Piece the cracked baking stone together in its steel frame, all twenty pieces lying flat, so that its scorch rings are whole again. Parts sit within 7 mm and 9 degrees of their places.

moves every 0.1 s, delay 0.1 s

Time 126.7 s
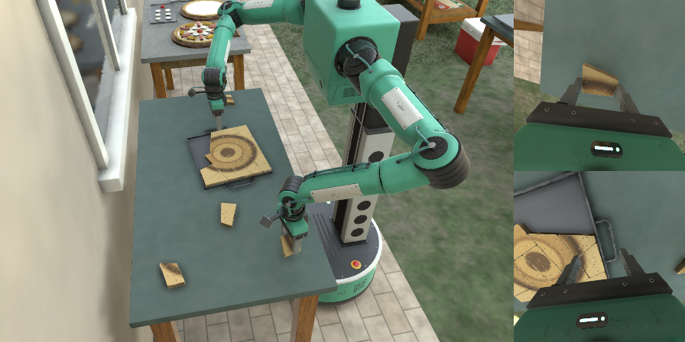C542 R462743599500600500479500598076e478662686 L525743443500600499463501593065e602638415

R505499535500523500500 L460499557500496500500e443532499
R506499535500523500500 L460498558501496501500
R506499535500523500500 L459498558500497501500
R506500535500523500500 L461499558500497500500
R505500535500523500500 L460498557500497500500
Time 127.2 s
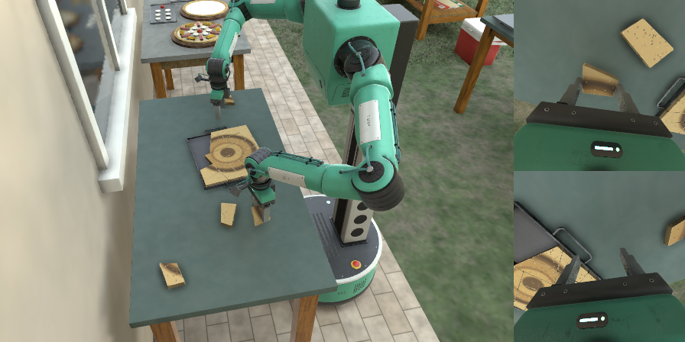C542 R465743617500600500522500597076e490661702 L503743474500600499457501590065e572656415

R505499535500523500500 L460499558501497500500
R506499535500523500500 L460499558501497501500e436524531
R506499534499523500500 L461499557500497501500e438520535
R506499534499523500500e524489520 L460498557500497501500e441518540
R506499535500523500500 L460498556500496500500e445517544
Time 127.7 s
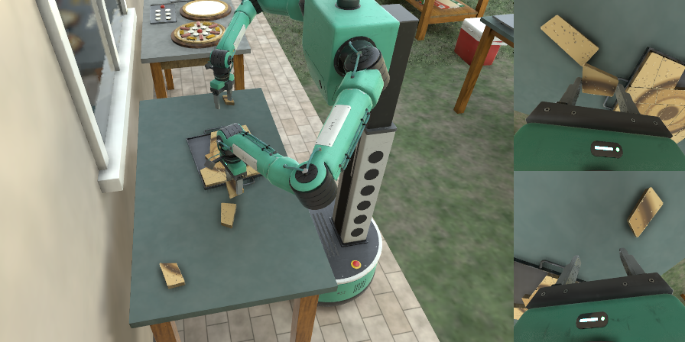C542 R467743636500600499562501579076e504658716 L481743505500600499452501587065e538670430

R505499534500524500500 L460499556500496501500e448514548
R505501533500523499500 L461500556500497501500e452512551
R505502532500521499500 L463500553500497501500e458509551
R506504529500519500500 L467502547e466508547
R505505524500517500500 L471503540501498501500e473506542
